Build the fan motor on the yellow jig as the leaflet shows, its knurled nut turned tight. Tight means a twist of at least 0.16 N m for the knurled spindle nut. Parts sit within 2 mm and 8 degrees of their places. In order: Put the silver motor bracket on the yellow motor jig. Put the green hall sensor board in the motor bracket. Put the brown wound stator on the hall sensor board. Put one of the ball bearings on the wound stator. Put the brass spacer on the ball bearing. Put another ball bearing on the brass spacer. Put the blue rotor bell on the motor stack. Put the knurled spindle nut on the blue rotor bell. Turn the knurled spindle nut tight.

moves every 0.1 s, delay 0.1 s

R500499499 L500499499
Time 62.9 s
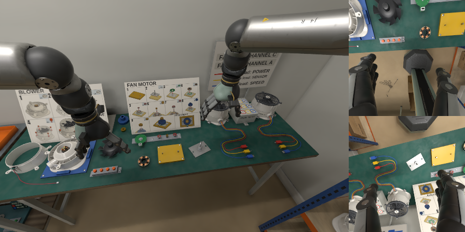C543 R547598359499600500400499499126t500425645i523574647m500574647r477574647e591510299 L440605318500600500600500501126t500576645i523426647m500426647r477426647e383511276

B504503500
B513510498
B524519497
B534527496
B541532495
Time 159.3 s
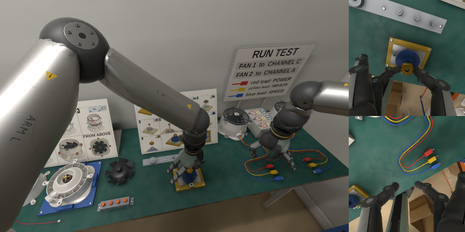C543 R590630329500600500594500467034t500473645i523602629m500525647r477602629e631532274 L515643321500600500597500526022t500521644i523413641m500482646r477413641e459521308

L499499502501556499500e502501500
L500500502501557499500e501502501
L500500501501557499500e499504502
L500500501500557499500e500503501
L500500501500557499500e501503501
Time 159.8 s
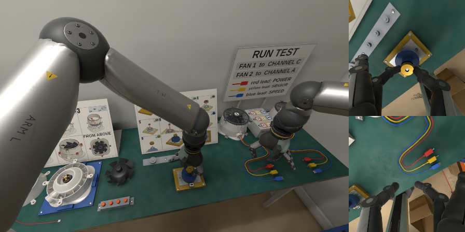C543 R590630329500600500594500467034t500473645i523602629m500525647r477602629e631532274 L515643322500600500569500428022t500521644i523413641m500482646r477413641e460521308

L500500500501556499500t500477491m500534483
L500500500501545499500t500492498m500513496
L501500500500531500500t500501500m500500501
L500500500500516500500m500499500
hold
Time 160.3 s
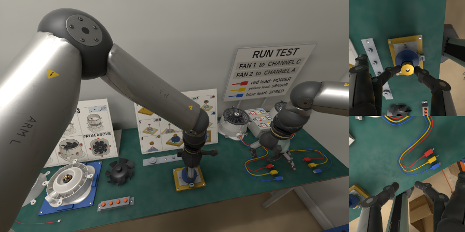C543 R590631329500600500594500467034t500473645i523602629m500525647r477602629e631532274 L515643322499600500495500400025t500524645i523413641m500481647r477413641e462518306

L500500499500501499500t500499499m500499499
Lt500502499m500497499
L499499499500500500500t500503500m500496500
Lm500497500
L499499499500497500500t500502500
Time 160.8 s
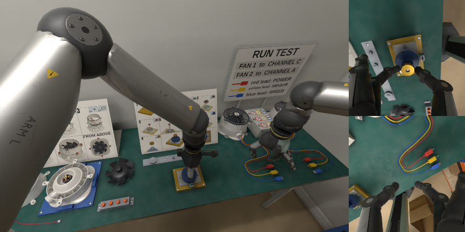C543 R590630328500600500594500467034t500473645i523602629m500525647r477602629e631532274 L515644322500600500492500400031t500526644i523413641m500477646r477413641e462518306

L499500499500485500500t500501500i500494496m500498500r500494496
L499500499500471500500i500492494m500498500r500492494
L499499499500457500500
L499499499500448500500t500500501i500496497m500498501r500496497
L499499499500444500500i500490492r500490492
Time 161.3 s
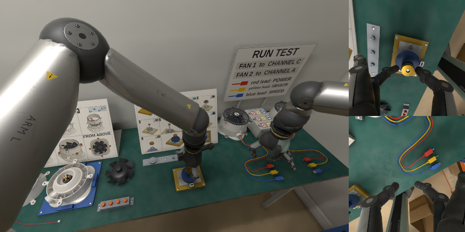C543 R590630328500600500594500467034t500473645i523602629m500525647r477602629e631532274 L515644322500600500533500406034t500527644i523408638m500475646r477408638e459521308

L498499499500444500500i500489491r500489491
L499499498500442500500i500492493r500492493
L499499498500443501500
L499499499499443500500i500498498r500498498
L499499499500443500500i500497497r500497497e493515505
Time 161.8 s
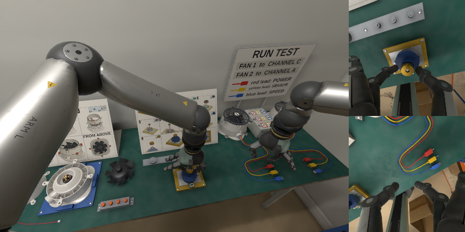C543 R590630328500600500594500467034t500473645i523602629m500525647r477602629e631532274 L515644321500600500599500484036t500528645i523400631m500474647r477400631e453530313

L499499499500443501500
L500499499500443501500
L500500498500444500500i500496496
L499500498500443500500i500497497r500496496
L499499499500443500500e497512502
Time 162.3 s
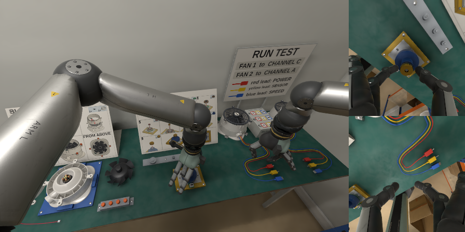C543 R590630328500600500594500467034t500473645i523602629m500525647r477602629e631532274 L515644321500600500551500586036t500527645i523400632m500474647r477400632e449539315

L500499499500443500500r500497498e502501500
L500499499499443500500i500497498e502501500
L500499499499444500500r500497497e501500500
L499500499500443501500i500496497r500499499e502502500
L499499499500444501500i500498498e502500500
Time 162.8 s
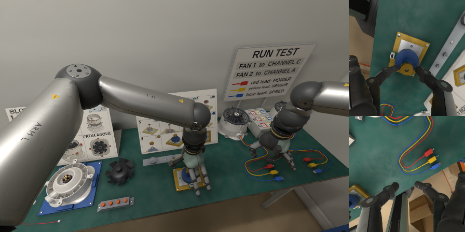C543 R590631328500600500594500467034t500473645i523602629m500525647r477602629e631532274 L515644321500600500457500590036t500527645i523399631m500474647r477398630e448542316

L499499500500443500500e501501500
L499499500500442500500e500499500
L499499499499443500500i500498498e501502500
L499499499499445500500t500498500i500498498m500503500e503498499
L499500499500454500500t500494500m500506500
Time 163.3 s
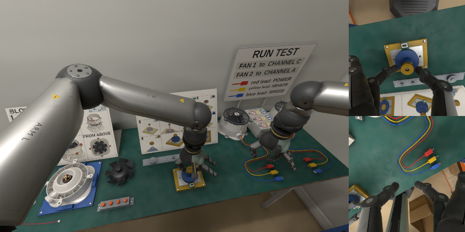C543 R590630328500600500594500467034t500473645i523602629m500525647r477602629e631532274 L515643321500600500400500505036t500527645i523399631m500474647r477398629e448542316

L499499499500468500500
L499499499500482500500t500494500m500506500
Lt500500499m500506500
Lm500506500
L500499499500503500500t500492498i500498498m500510497
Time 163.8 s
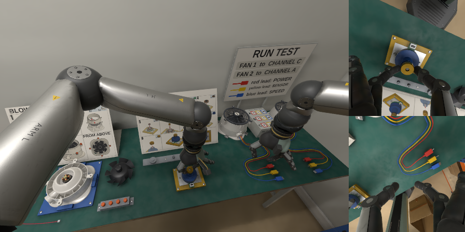C543 R590630328500600500594500467034t500473645i523602629m500525647r477602629e631531274 L515643321500600500411500455026t500524645i523400631m500480647r477398629e448543316

L499499499500515500500t500479493i500501500m500525488r500505504
L499500498500529500500t500468486i500504503m500539476r500506505e503490499
L499500498501543499500t500467484i500506505m500542473r500506505
L499499498501552499500i500505504m500543473r500506505
L499499498500556500500t500468484i500503502r500506505e508485496
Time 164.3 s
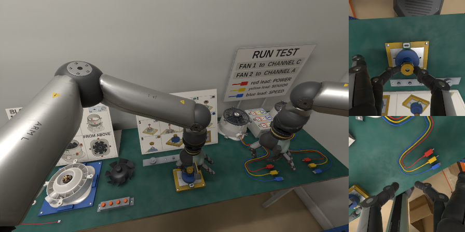C543 R590631328500600500594500467034t500473645i523602629m500525647r477602629e631532274 L515644321500600500400500494022t500522645i523406637m500482647r477402633e449540315

L499499499500558500500i500503502m500543472r500507505
L498499499501557500500r500507505e508484495
L498499499501558500500i500503502
L498499499500557500500t500469485i500503502r500505503e512482493
L498499499500556500500
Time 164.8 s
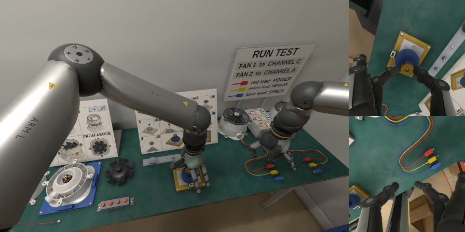C543 R590630328500600500594500467034t500473645i523602629m500525647r477602629e631532274 L515644321500600500457500590022t500521644i523411640m500482647r477411640e453531313

L498499499501557499500
L497500500501557499500r500502501
L497500500500557500500e513485491
L498499501501556500500r500502501e511489493
L498500501501557500500e505496497
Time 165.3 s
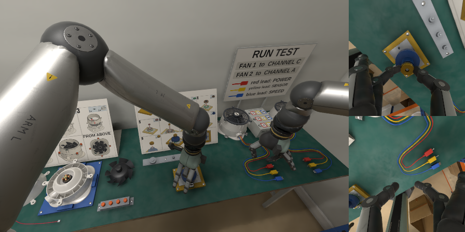C543 R590630328500600500594500467034t500473645i523602629m500525647r477602629e631531274 L515644321500600500560500580022t500521644i523413641m500482647r477415642e459522309

L498500501501556499500r500502501e500501501
L498500502500556499500e499501501
L498500502500557499500e502501500
L499499502501556499500r500502501e501502500
L499500502501557499500e499504502
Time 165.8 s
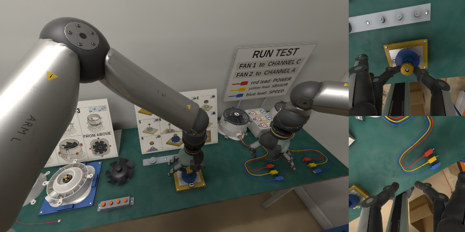C543 R590630329500600500594500467034t500473645i523602629m500525647r477602629e631532274 L515644321500600499599500486022t500521645i523413641m500482646r477417643e460521308

L500500502501556499500e500502501
L500500502501557499500e501502501
L501500501501558499500
L501500501500554499500
L501500501500546499500
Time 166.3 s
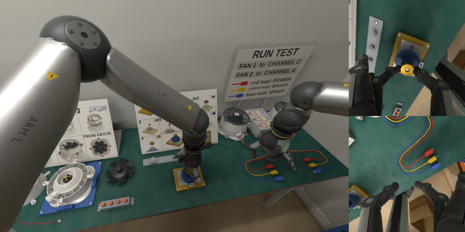C543 R590631329500600500594500467034t500473645i523602629m500525647r477602629e631532274 L515644321500600500534500406022t500522645i523413641m500482646r477419644e461520308

L500500500500532499500
L500500500500517499500
hold
hold
hold
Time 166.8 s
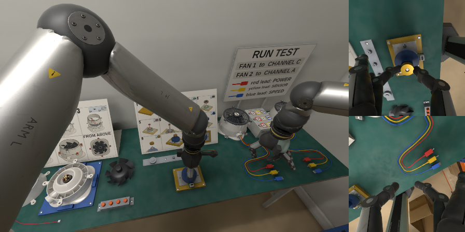C543 R590631329500600500594500467034t500473645i523602629m500525647r477602629e631532274 L515644322500600500494500400022t500522645i523413641m500482646r477419644e464517305

Lt500478491i500501500m500536482
Lt500491500i500504502m500517494r500494497
Lt500519507i500508504m500489504r500488493
Lt500541504i500511505m500461505r500483489
Lt500547500i500510504m500451502
Lt500539495m500455497
Lt500525494m500473494r500494495
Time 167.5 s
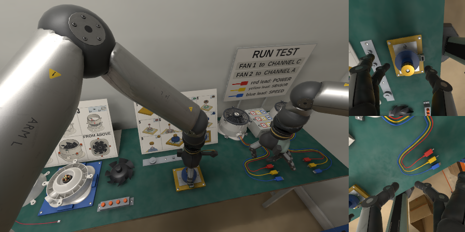C543 R590631328500600500594500467034t500473645i523602629m500525647r477602629e631532274 L515644322500600500494500400094t500557650i523425646m500445652r477403634e464517305

Lr500495496
Lt500505498
L499499499500492500500t500500499i500503500m500502499
L498499499500479500500t500495499i500507500m500506500
L498499498500464500500t500492499i500510500m500510500e487515510
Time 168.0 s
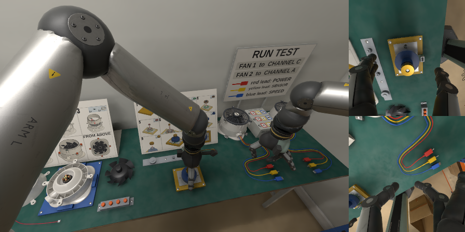C543 R590631328500600500594500467034t500473645i523602629m500525647r477602629e631532274 L515644322500600500504500400126t500572646i523428647m500429647r477399630e463517305

L497499497500452501500t500490499i500511499m500510499e481522514
L497498498500445501500t500491499i500510499m500511499
L499498497500444500500t500492500i500510500m500510500
L500499496500444500500t500494500i500511500m500511500
L501499496500445501500t500494500i500512500m500511500
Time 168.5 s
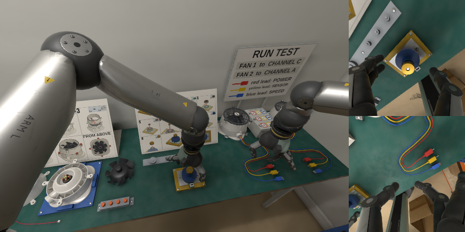C543 R590630328500600500594500467034t500473645i523602629m500525647r477602629e631532274 L514643321500600500584500445098t500560645i523444647m500444647r477399630e455526311

L502499497500443501500t500493500i500512500m500512500
L502499498500444500500t500492499i500511500m500512500
L502499499500444500500t500492499i500511500m500512500e497514504
L502499500500443500500t500491500i500512500m500512500e501510502
L502499500500444501500t500491500i500512500m500512500
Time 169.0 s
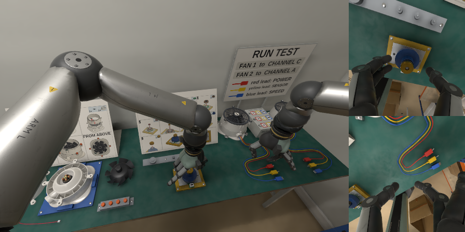C543 R590630328500600500594500467034t500473645i523602629m500525647r477602629e631532274 L516643320500600500588500548072t500551645i523460647m500461647r477399630e451535314

L502500501500444500500t500490500i500512500m500511500
L501499502500443500500t500490500i500505500m500505500
L500499502499443500500t500490500i500505500m500504500e499512502
L500500502500444500500t500489500e503504500
L499500502500443501500t500488500m500502500e502499500
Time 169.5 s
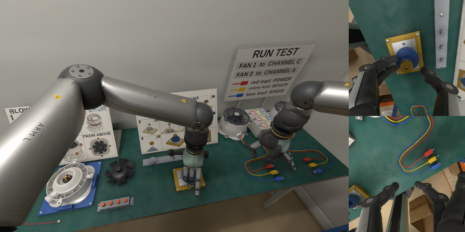C543 R590630328500600500594500467034t500473645i523602629m500525647r477602629e631532274 L517643321500600500500500600048t500538645i523472647m500472647r477399630e450542316

L498499502500444500500t500496499i500504499m500504499r500499499e501500500
L498499502500444500500t500488497i500511497m500511497r500501501e500499500
L497499501499443500500t500498500i500500501m500501500r500499499e500502500
L497499501499443500500t500498500i500500501m500500501e499500500
L496499501500442500500t500500501i500494501m500494501r500498498e499501500
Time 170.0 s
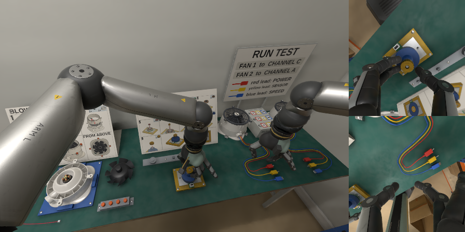C543 R590630328500600500594500467034t500473645i523602629m500525647r477602629e631532274 L516644323500600500412500547031t500527644i523478646m500478645r477399631e449542316

L496499500500444500500i500497500m500497501r500497498e499500500
L496499499500451500500e497504501
L496499499500461500500r500498498e497505501
L498500498499475500500t500498500i500504500m500503500e500500500
Lt500496500i500505500m500505500
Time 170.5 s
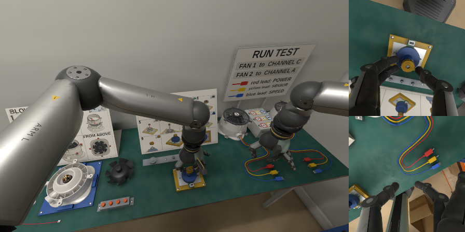C543 R590631328500600500594500467034t500473645i523602629m500525647r477602629e631532274 L515644323500600500408500461035t500527645i523474646m500474647r477398629e448543316

L499499499500498500500m500505500
Lt500496500i500505500m500505500
L499499499t500496500i500505500m500505500
Lt500496500i500505500m500505500
Lt500501500i500505500m500505500
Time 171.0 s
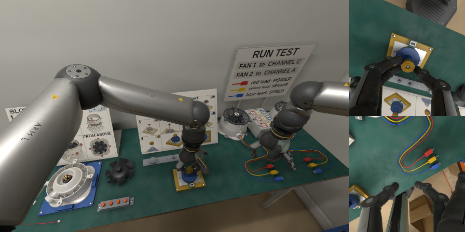C543 R590630328500600500594500467034t500473645i523602629m500525647r477602629e631532274 L515644323500600500410500457024t500523645i523482647m500481647r477397629e448542316

Li500505500m500501499
Li500505500m500500499
Li500505500
Lt500495499i500503499m500505499r500501501
Lt500484495i500511495m500513496r500505504
Lt500482493i500512494m500515495r500506505
Lt500480492i500514493m500516494r500506505
